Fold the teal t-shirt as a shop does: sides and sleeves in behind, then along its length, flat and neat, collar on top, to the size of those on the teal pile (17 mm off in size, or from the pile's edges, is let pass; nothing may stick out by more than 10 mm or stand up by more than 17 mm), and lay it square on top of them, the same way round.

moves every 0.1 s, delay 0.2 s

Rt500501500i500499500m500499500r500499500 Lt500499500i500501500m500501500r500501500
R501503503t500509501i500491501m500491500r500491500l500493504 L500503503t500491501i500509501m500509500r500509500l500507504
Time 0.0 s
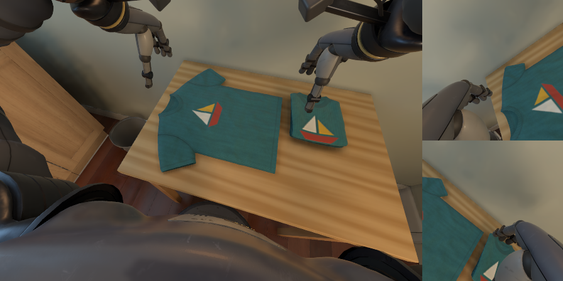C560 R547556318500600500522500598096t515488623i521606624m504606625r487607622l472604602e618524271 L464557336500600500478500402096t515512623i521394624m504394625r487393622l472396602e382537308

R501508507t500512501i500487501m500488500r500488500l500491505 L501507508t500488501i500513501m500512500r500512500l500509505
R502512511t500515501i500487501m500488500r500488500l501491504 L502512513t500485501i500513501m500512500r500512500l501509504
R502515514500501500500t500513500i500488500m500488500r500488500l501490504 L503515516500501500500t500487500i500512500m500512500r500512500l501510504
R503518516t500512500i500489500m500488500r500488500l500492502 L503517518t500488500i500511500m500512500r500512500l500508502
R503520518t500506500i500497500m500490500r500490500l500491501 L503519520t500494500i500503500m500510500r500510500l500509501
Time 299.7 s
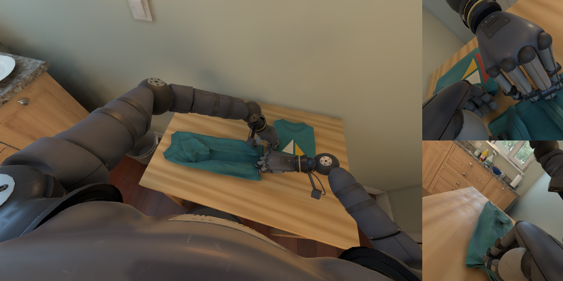C560 R546653303460591509411459520000t515544624i522550625m504551627r488547622l472549609e609605224 L552653330496600501402496522041t515481624i521426625m504425625r488426621l473423609e458574327

L501504500
hold
hold
L498501500t500495500i500505500m500505500r500505500l500505500
L496501501
L495501501t500495500i500505500m500505500r500505500l500505500
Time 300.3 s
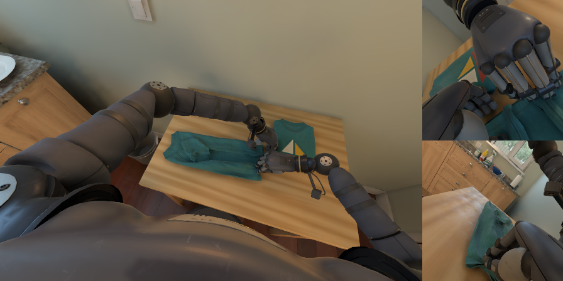C560 R546653304460591509411459520000t515544624i522550625m504551627r488547622l472549609e609605224 L552656329496600501402496522041t515482624i521426625m504425625r488426621l473423609e459576326

L496501501500500501500t500495500i500505500m500505500r500505500l500505500
L496501501t500496500i500504500m500505500r500504500l500505500
L497501501500500501500t500496500i500505500m500505500r500504500l500505500
L496501501500500501500t500496500i500505500m500505500r500504500l500505500
L496501501501500502500t500496500i500505500m500505500r500504500l500505500
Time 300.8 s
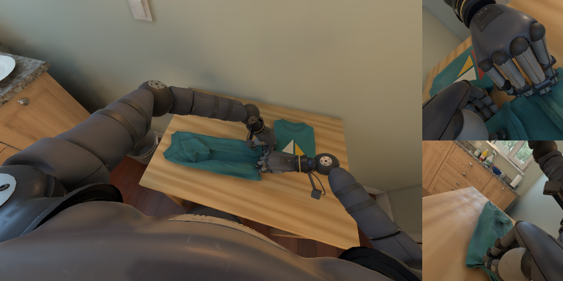C560 R546653303460591509411459520000t515544624i522550625m504551627r488547622l472549609e609605224 L550655330495600501403495522026t515475624i521434625m504434625r488434621l472432609e458575327

L496501501t500496500i500505500m500505500r500504500l500505500
L497501500500500502500t500496500i500505500m500506500r500504500l500505500
L496501501500500503500t500496500i500506500m500506500r500505500l500505500
L497501501501500503500t500496500i500506499m500506499r500505500l500505500
L498501500501500502500t500496500i500506499m500506499r500505500l500505500
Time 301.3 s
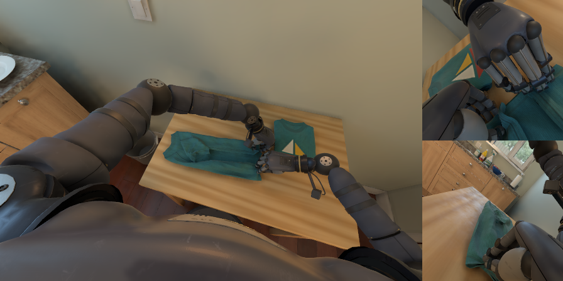C560 R546653303460591509411459520000t515544624i522550625m504551627r488547622l472549609e608605224 L549655330492600502403492522013t515469624i521441626m504441626r488440621l472440609e457574327

L499501500t499495500i500505500m500506499r500505500l500505500
L499501500t500495500i500504500m500505500r500505500l500505500
Lt500494499i500506499m500506499r500505500l501505500
Lt500496499i500503499m500502499r500505500
Lt501480493i499511496m500506496
